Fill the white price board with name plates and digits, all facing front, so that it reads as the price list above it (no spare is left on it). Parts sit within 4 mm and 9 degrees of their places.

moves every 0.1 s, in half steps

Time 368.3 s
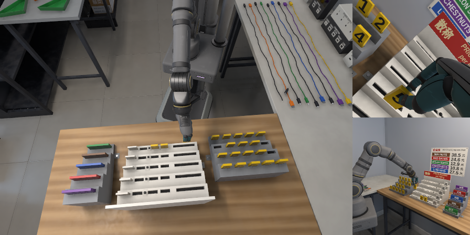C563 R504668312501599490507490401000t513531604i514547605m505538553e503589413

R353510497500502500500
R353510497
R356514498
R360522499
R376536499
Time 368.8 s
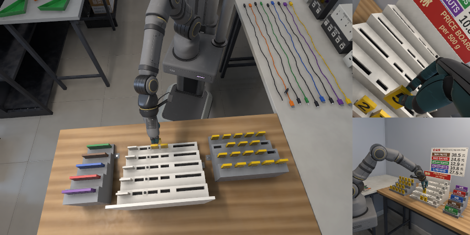C563 R476670312501600490506490401000t513531604i514547605m505538553e488594412

R397550498
R428558500
R457560501
R480550500
R491536499
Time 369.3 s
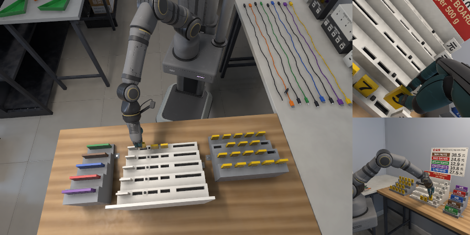C563 R461681312501599490506490401000t513531604i514547605m505538553e478602409

R497520499
hold
hold
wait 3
R503500501
hold
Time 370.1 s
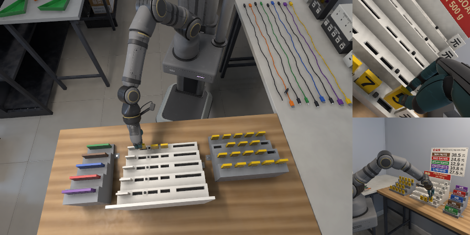C563 R461683311501599490506490401000t513531604i514547605m505538553e477603408

hold
hold
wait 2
R498504501502500499500
R498510501
R498514501501502497500
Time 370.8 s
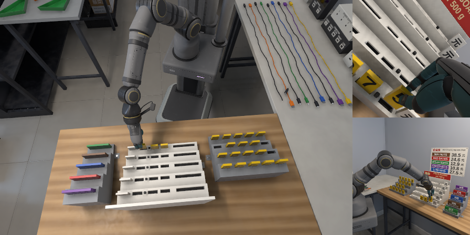C563 R461684312501600490506490401000t513531604i514547605m505538553e477603408

R498516501
R498514501
R500514500
R500514500
R500514500
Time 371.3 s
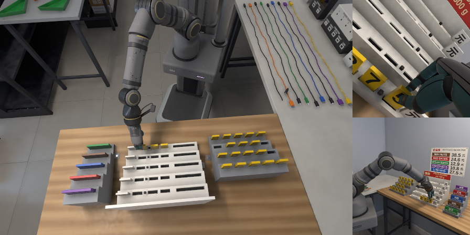C563 R461687312502600491505490401000t513531604i514547605m505538553e476605407

R500516500
R500514500
R500510500
hold
hold
